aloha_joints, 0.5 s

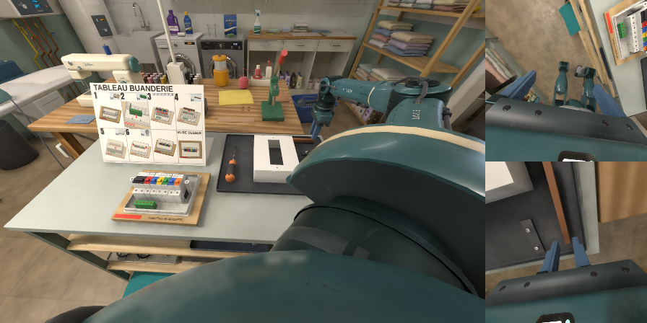R joints 62 90 -78 57 -81 76 -76, 306 -718 58, 1 0 -100, 67 -75 1, 25. L joints 119 45 -84 116 -60 104 -104, 341 161 326, 0 0 -100, 0 -100 0, 110. Torso joints 364. Base. Head -45 44. Camera 87 -58 495, 51 -51 -70, -71 -71 0
[2.069, 0.793, -1.462, 2.025, -1.039, 1.816, -1.823, 1.00, 1.080, 1.563, -1.358, 0.990, -1.408, 1.329, -1.323, 0.23, 0.364, 0.000, 0.000, 0.000, -0.787, 0.772]

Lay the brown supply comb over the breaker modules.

[2.069, 0.793, -1.462, 2.025, -1.039, 1.816, -1.823, 1.00, 1.042, 1.542, -1.384, 0.969, -1.373, 1.270, -1.336, 0.00, 0.364, 0.000, 0.000, 0.000, -0.786, 0.772]
